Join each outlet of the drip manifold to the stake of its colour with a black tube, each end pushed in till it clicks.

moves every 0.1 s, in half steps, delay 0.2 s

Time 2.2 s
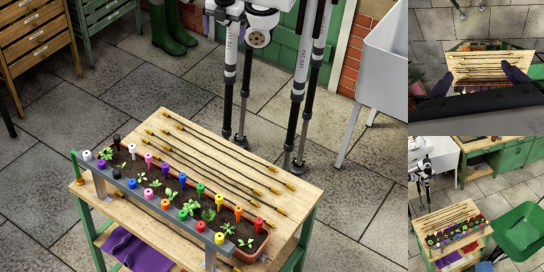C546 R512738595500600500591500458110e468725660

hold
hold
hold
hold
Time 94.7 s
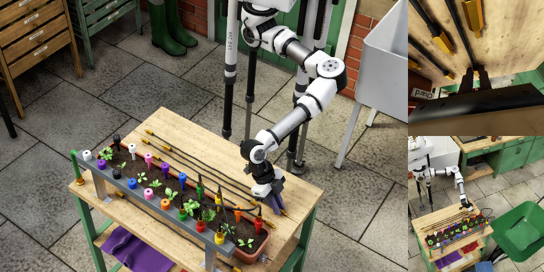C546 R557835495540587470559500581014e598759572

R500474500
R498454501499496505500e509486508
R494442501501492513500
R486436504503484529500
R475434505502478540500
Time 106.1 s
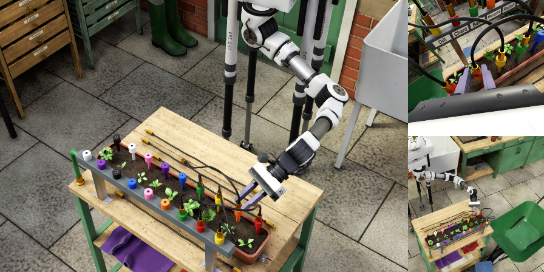C546 R523803477426549455448500586025e606793583

R520446544507486489500
R510440561516476479500
R498438577523466473500e539382517
R492438583527460471500
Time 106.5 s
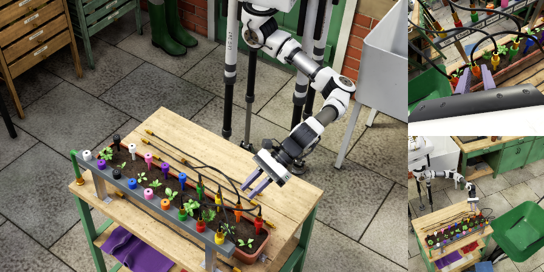C546 R527792485434557451440499580025e613782587

R491440584531458473500
R489440585532458475500
R474456584534458476500
R456480583536458479500
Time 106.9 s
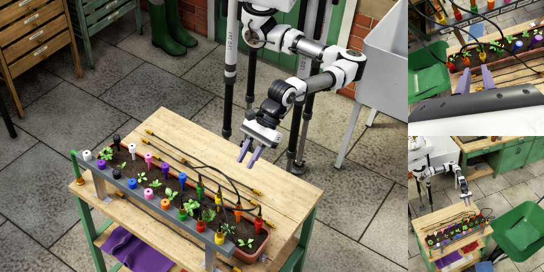C546 R525779502462577449420500560025e615756588

R438500582538458483500
R430512582542458485500
R426514584543456487500e409460442
R424514585542456489500e409492437
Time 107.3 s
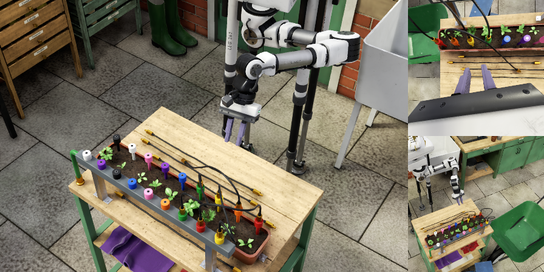C546 R514777519486592464406499534025e602737581

R424516585542454492500e413500444
R423518586539454496500
R427532577530454499500
R434558558519452501500
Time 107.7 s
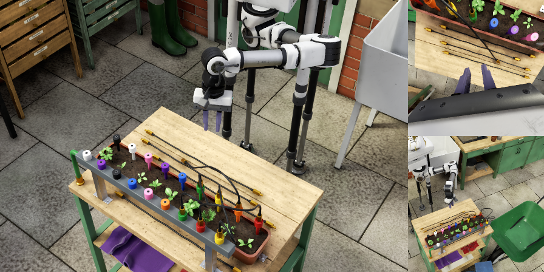C546 R499780536500599489400500502025e585734570

R445588541510450501500
R449608527505450501500
R456606520501454502500
R466586513501462502500
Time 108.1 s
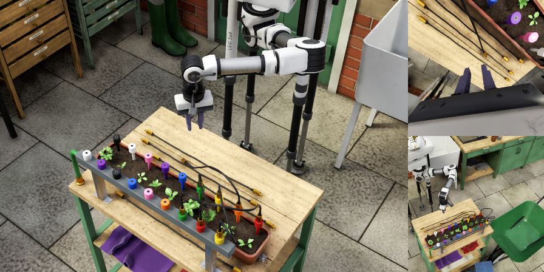C546 R487796546501600498405501468025e575737565

R480556509500476500500
R490524503
R497506502498498501500
hold
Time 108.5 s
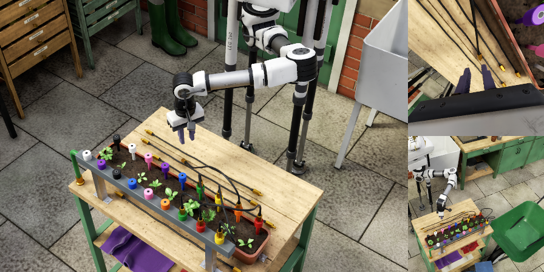C546 R482809548502600499413501451025e570741562

hold
hold
R493514500505494493500
R486532499509488483500
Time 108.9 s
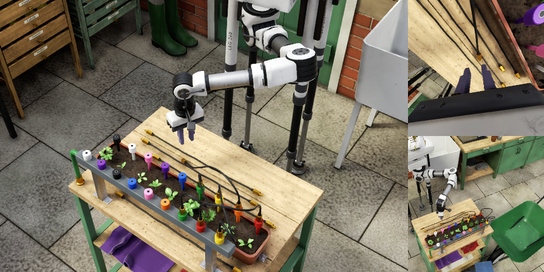C546 R482809548501600498413500451025e570741562

R476554498514482471500e414526475
R473568497515480466500e395536475
R480574498514482469500e410544480
R495570496509486476500
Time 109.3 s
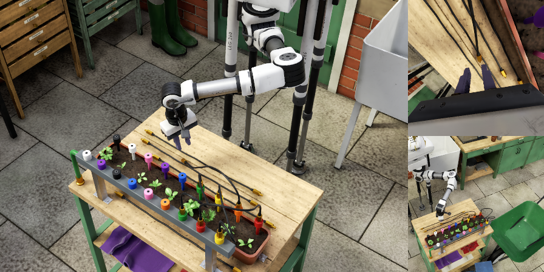C546 R478818548518598508420519443025e555745558

R510556494505492488500
R517542493
R515526494500500500500
R510516497
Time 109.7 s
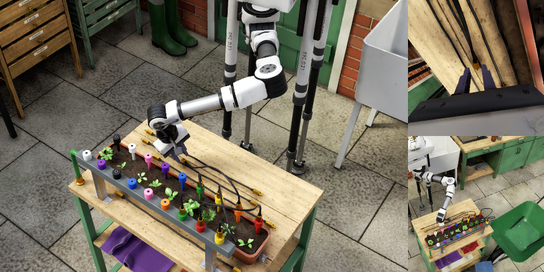C546 R479830546528595514427530439025e548752556

R503508498
hold
hold
hold
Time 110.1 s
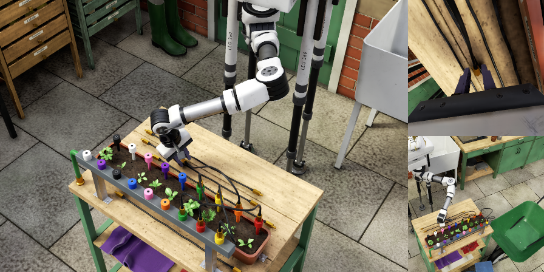C546 R480833546528595513427530439025e549753556

hold
R500500500500500500475
hold
hold
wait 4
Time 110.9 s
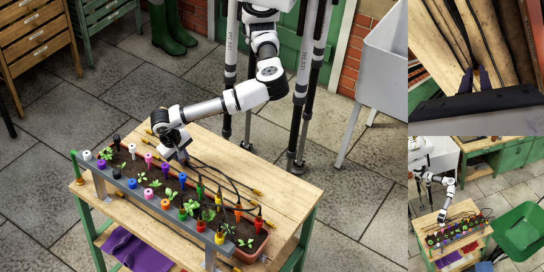C546 R480833546528595513427530439013e549753556

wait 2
R497488502
R494472501
R493448500496504500500
R494430494491508501500
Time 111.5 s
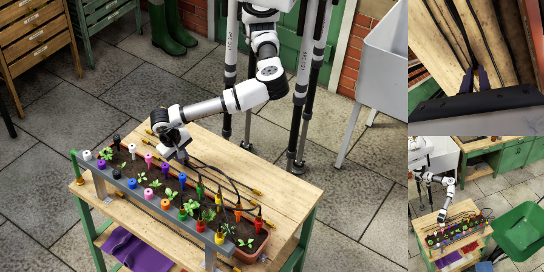C546 R479830546528595513427530439012e549752556

R502406483483518503500
R512390472477528504500
R519378464471534505500
R519374461468536505500e544440525
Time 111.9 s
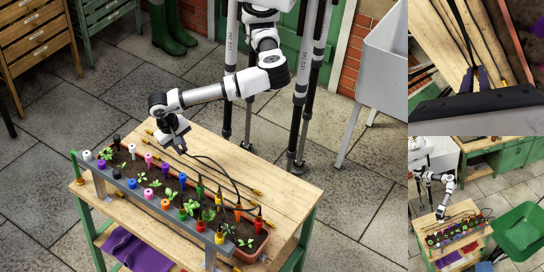C546 R479812543527596500419522445012e551740559

R518374460468536505500e550460522
R516378456468536505500e549476518
R511384443466536506500e546484515
R505392428466536506500e537490513
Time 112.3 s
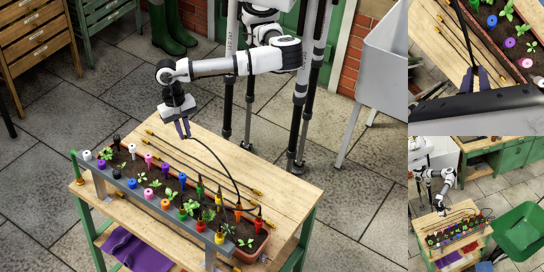C546 R483787535520594473407509464012e561730564

R498402409466536506500e532510503
R493412396466536506500e526512501
R486432388465536507500e518528492
R477450384465536507500e513542486
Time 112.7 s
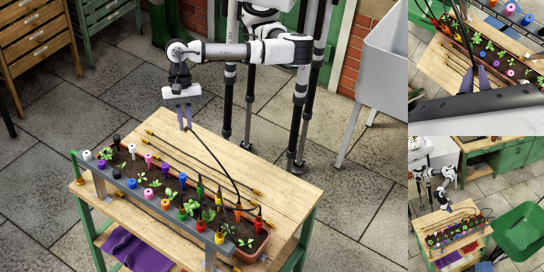C546 R483766518506586449401499488012e567730565

R467472378466536506500e503548482
R461490372466536506500
R458502374467538507500
R458514383467538507500
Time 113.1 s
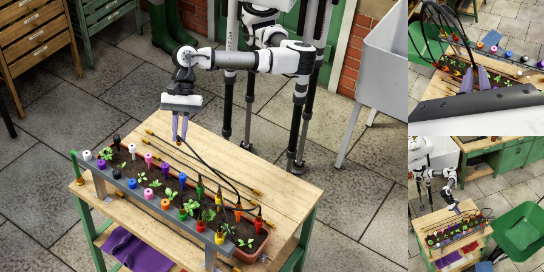C546 R478759494488572431401496513012e568738562

R462542402467536507500
R468570424467534507500
R476578447473528506500
R483564466482520506500
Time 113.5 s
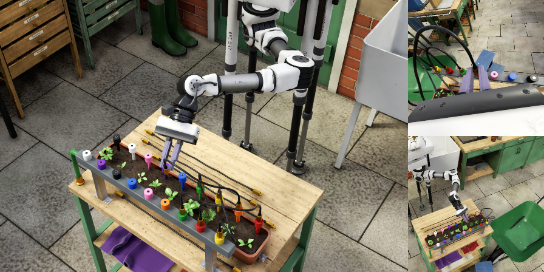C546 R470766474467555423408498538012e569750560

R488538484490512503500
hold
hold
hold
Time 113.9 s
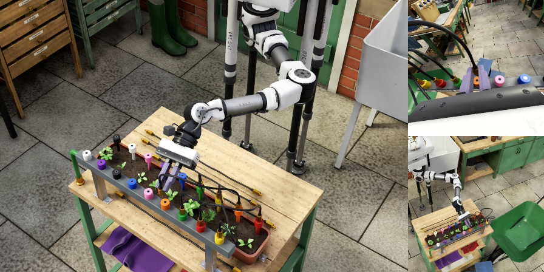C546 R468775469458547422412500547012e571758559

R500502500
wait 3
R511514503499500503500
R519526505498500504500
R516530500
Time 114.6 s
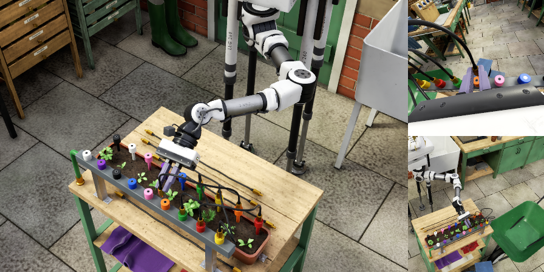C546 R468775469458547422412500547012e571759559

R502522496
R498516492
R498512492
R499510494
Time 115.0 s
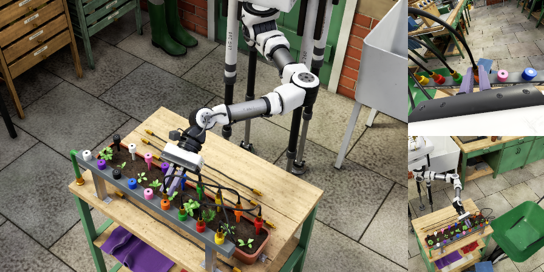C546 R470780469458546422412499547012e573763559

R499512494
R499520494502498499500
R500526496503498498500
R500526496
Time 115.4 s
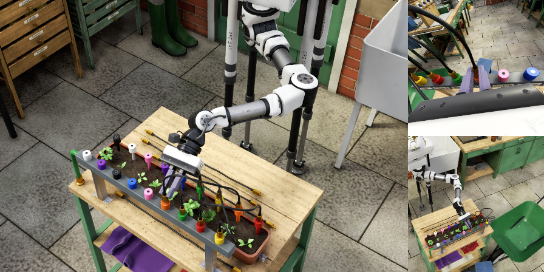C546 R470781469457545422412499547013e573764559

R498522497503500498500
hold
hold
R500528496507500496500e495494499
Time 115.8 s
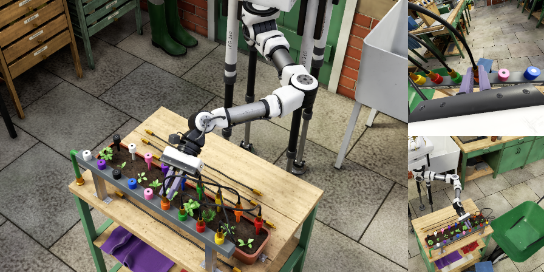C546 R470782469458545422412499547013e573764559

R501534497509500495500
R501536497
R501538497
R501540497
R501542497
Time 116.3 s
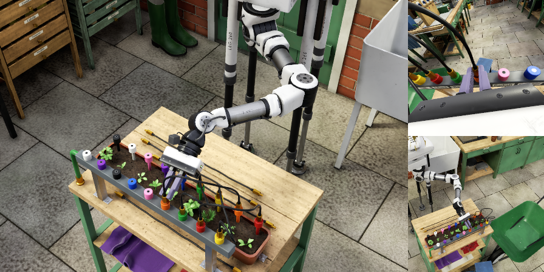C546 R470782469457545422412499547013e573764559

R501536497509500495500
R501538497
hold
hold
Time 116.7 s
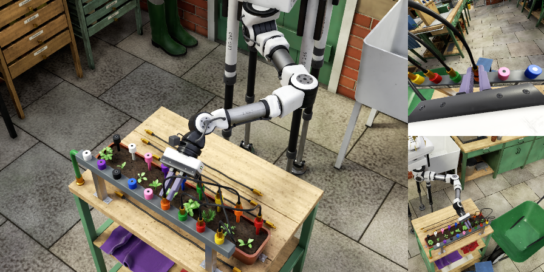C546 R470783469457546422412499547013e573764559

R501540497510498494500
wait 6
R501538497
R501530497507500496500
R502518499503500498500
R502512499502500499500
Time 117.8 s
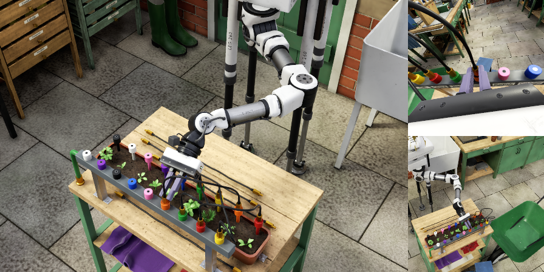C546 R470783469458546422412499547013e573764559

R502506499500498500500
R502504499
R502504499500500500500
hold
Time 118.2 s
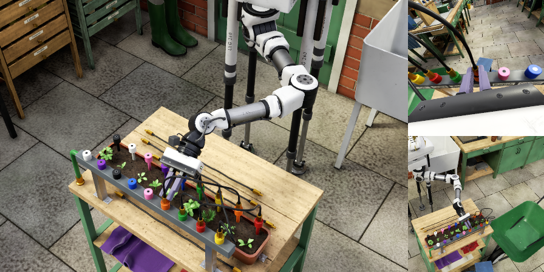C546 R470783469458546422412499547013e573764559

hold
R502504499500500500540
R502504499500500500540
R502504499500500500540
R502504499500500500540
R502502499500500500540
R500500500500500500530
